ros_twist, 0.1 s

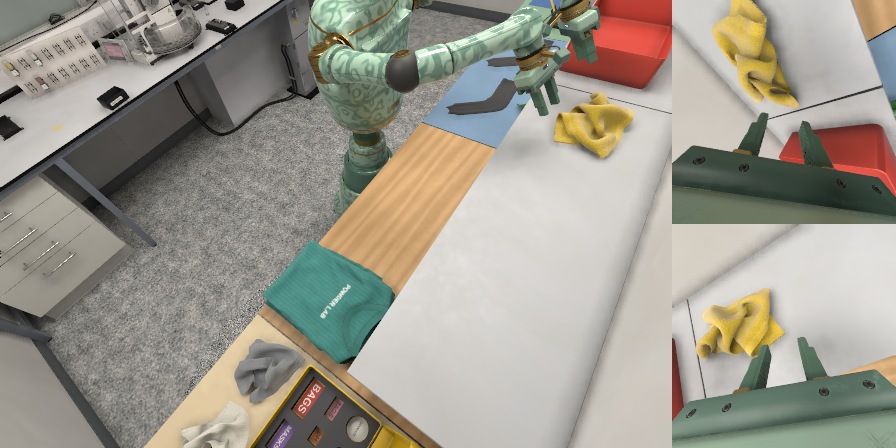R 653 -89 442, 58 0 -81, -21 -97 -15, 38. L 675 123 466, 58 0 -81, -52 77 -37, 44. Base. Camera 698 -977 1054, -41 39 -82, 80 59 -12

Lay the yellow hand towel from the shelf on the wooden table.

right_twist: {linear: {x: 0.057, y: 0.021, z: -0.074}, angular: {x: -0.07, y: 0.07, z: 0.55}}
right_gripper: {position: 0.034}
left_twist: {linear: {x: 0.000, y: 0.000, z: 0.000}, angular: {x: 0.00, y: 0.00, z: 0.00}}
left_gripper: {position: 0.044}
cmd_vel: {linear: {x: 0.000, y: 0.000}, angular: {z: 0.00}}
